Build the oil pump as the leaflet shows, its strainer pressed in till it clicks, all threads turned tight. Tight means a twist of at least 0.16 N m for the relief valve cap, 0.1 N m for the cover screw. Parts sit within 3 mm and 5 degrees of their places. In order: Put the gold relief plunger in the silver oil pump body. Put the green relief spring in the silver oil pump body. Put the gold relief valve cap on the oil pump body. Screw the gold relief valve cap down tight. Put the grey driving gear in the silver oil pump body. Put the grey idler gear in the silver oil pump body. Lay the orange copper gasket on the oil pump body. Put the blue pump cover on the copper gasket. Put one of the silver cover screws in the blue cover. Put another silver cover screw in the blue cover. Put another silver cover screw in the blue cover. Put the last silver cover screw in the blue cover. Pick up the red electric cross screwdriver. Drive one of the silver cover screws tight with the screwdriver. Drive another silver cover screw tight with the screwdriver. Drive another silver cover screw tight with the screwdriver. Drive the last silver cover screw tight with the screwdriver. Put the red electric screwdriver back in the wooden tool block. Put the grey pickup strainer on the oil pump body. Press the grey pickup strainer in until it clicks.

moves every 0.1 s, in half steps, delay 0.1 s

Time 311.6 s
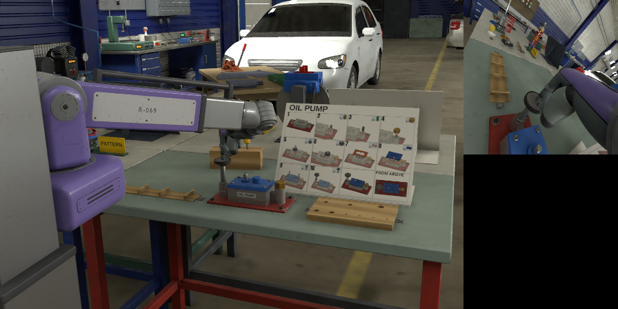C515 R492602633476594523454468582000t521545580i517552620m506537587r491531578l481532570e501560585

R500526500
Ri501497499
Ri501496499
hold
R498526503i501495498
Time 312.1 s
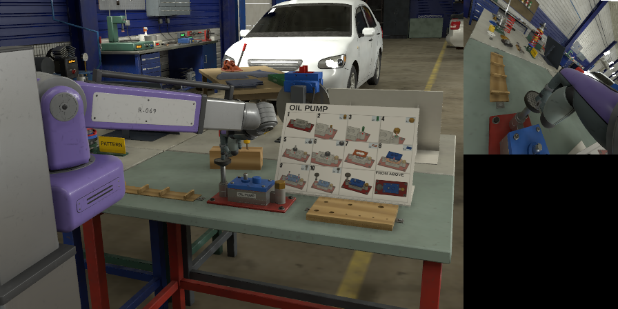C515 R492603632475594524454467582000t521545580i517553620m506537587r491531578l481532570e501560585

R498522503i501494498
R498504503
R497478501i501491497
R498446489496500492500i501494498
R501418474495502487500
R503410453493504478500i500502501
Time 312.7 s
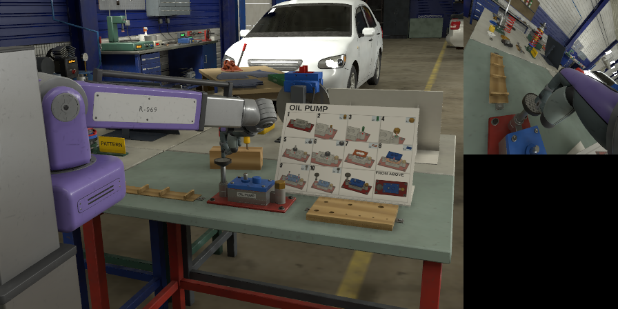C515 R492599632477595522453469583000t521545580i518547618m506537587r491531578l481532570e500556585

R504414440493504471500i500502501
R505420433493504468500
R505424433491504467500
R506434438491504470500
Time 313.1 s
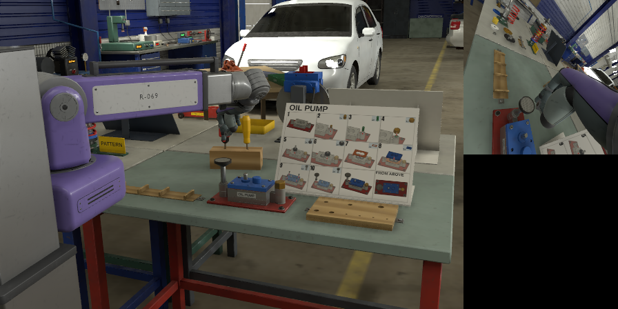C515 R493583622494598519451481585000t521545580i518549619m506537587r491531578l481532570e493538576

R506446448492502476500
R503466468496502485500
hold
hold
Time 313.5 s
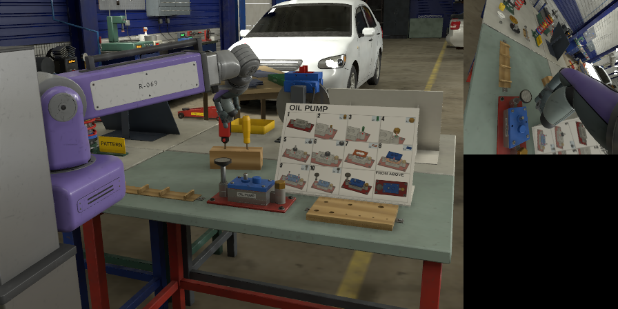C515 R495572612510598514451492587000t521545580i518549619m506537587r491531578l481532570e487527568

hold
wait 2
Ri499501500
Rt499500506i499508502m500502503r500500501
Rt497490526i498524504m499511518r499504515l499502506
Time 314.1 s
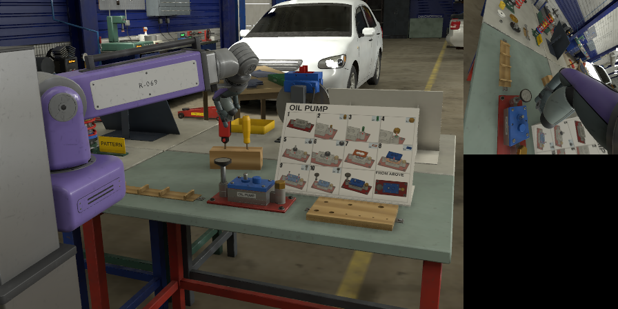C515 R495572612511598514451493587000t521545580i518549619m506537587r491531578l481532570e486526568

Rt495466540i501539503m498538534r497521535l497510522
Rt494449534i503544498m497556532r496556541l492539534
Rt496456518i505532496m499550519r498561528l493562523
Rt498472503m501531504r499553508l495557507
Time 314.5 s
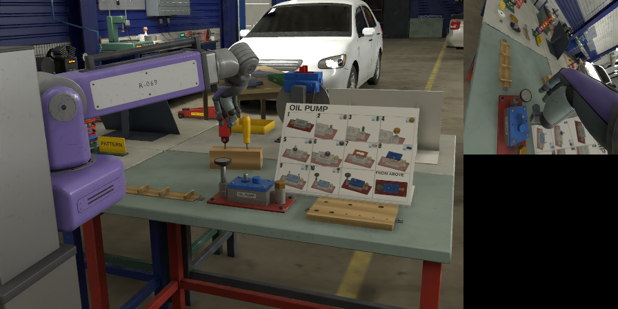C515 R495572612511598514451493587044t517518619i518587623m503569619r488552612l477542593e486526568

Rm501518499r500525498l497532496
Rr500512497l499514495
hold
hold
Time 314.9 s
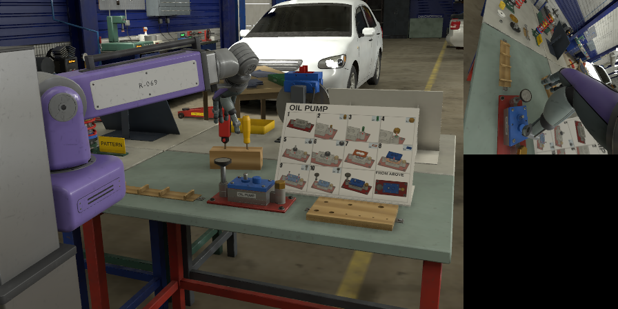C515 R495572612511598514451493587093t515491622i521603619m504604623r487603620l472598600e486526568

hold
hold
hold
hold
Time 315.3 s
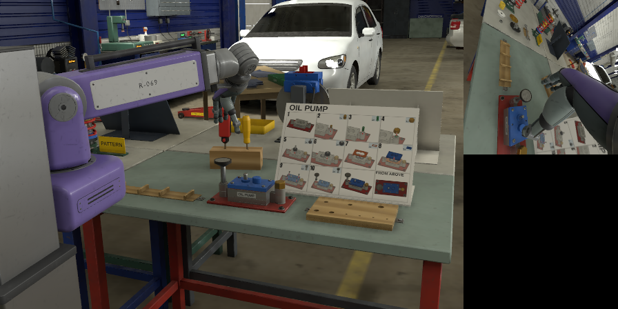C515 R495572612511598514451493587093t515490622i521603619m504605623r488605620l471601599e486526568

hold
hold
hold
hold
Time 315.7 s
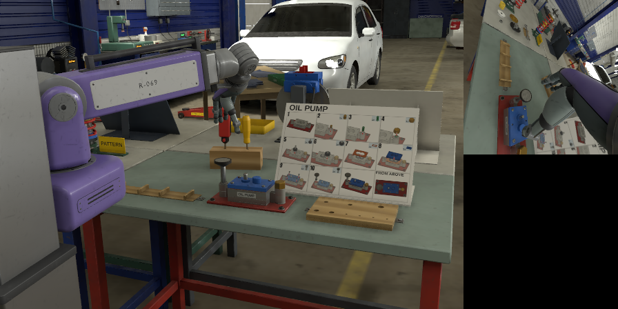C515 R495572612511598514451493587093t515490622i521603619m504605623r488605620l471601599e486526568

done
